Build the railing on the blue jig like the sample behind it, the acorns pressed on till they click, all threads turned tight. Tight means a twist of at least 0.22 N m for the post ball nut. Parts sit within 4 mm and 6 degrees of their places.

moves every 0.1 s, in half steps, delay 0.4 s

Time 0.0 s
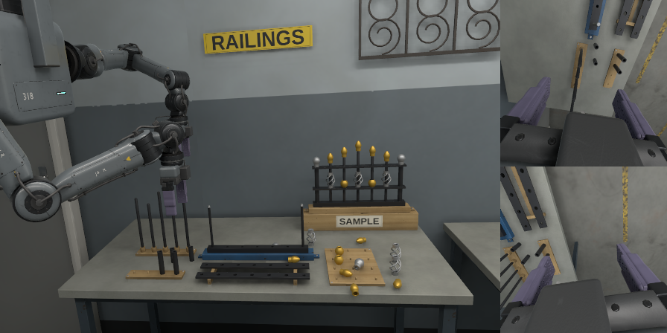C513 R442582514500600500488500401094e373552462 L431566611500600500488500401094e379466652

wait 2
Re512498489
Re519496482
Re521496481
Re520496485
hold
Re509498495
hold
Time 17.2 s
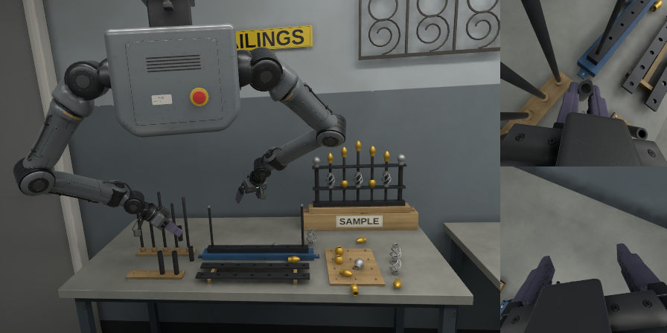C513 R489625657467576556586500550094e567541574 L425635598565571528539500408018e336554526

L562422509
L561424510
L554434510
L542450508
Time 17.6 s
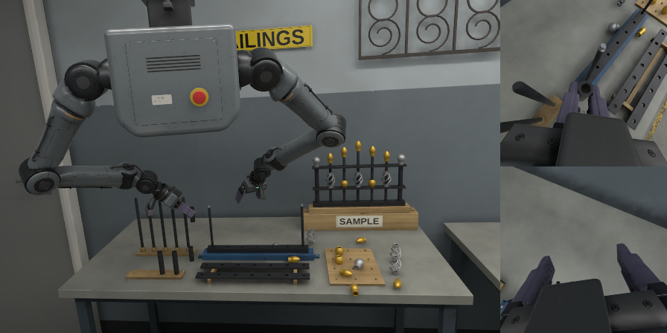C513 R489625657467576556586500550094e567541574 L437619601565571528540500408018e337555530

L526478503
L512500502
L503506500
hold
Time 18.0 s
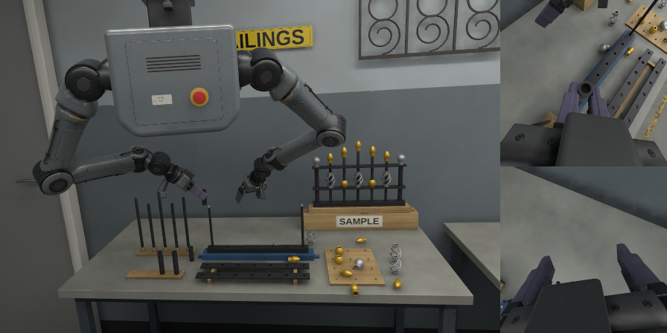C513 R489625657467576556586500550094e567541574 L450601603565571528540500408018e343558537

hold
L500506500
L502514501501500498500
L503520500
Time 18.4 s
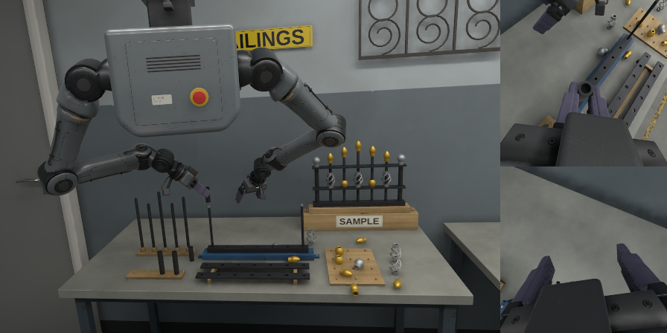C513 R489625657467576556586500550094e567541574 L453600603565571528539500408018e346559540

L500520500
L500518500
L500514500
L500510500
hold
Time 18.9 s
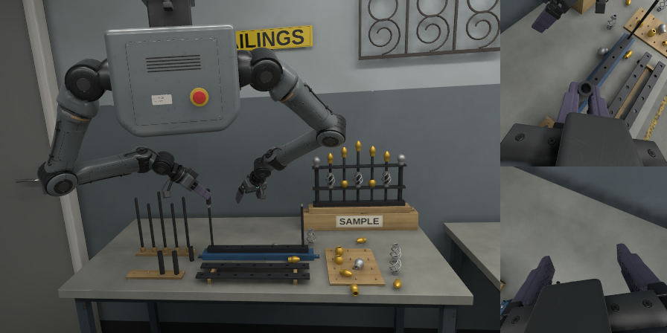C513 R489625657467576556586500550094e567541574 L453603603565570528539500408018e346559538

hold
hold
L500510500
L500524500
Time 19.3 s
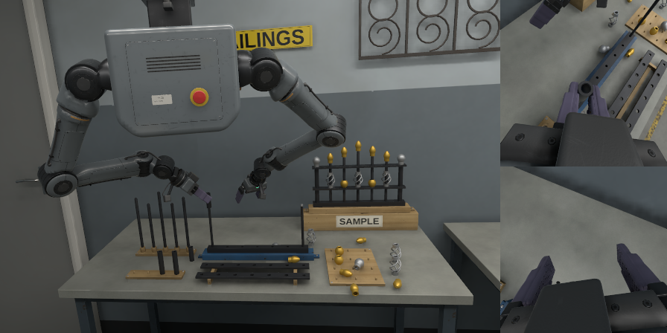C513 R489625657467576556586500550094e567541574 L453606603565570528539501408018e347560537

L500550500
L500574500
L500590500
L500598500
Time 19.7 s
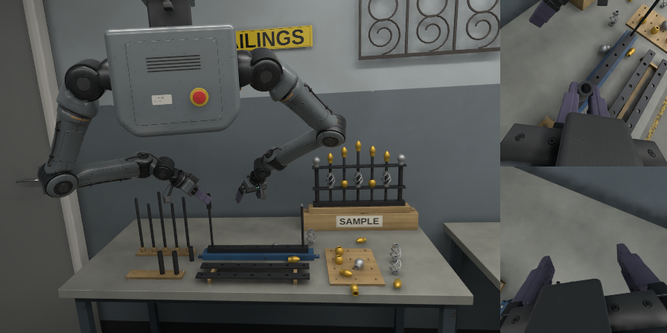C513 R489625657467576556586500550094e567541574 L453608603565570528539501408018e347560537

L500602500
L500598500
L500578500
L500556500
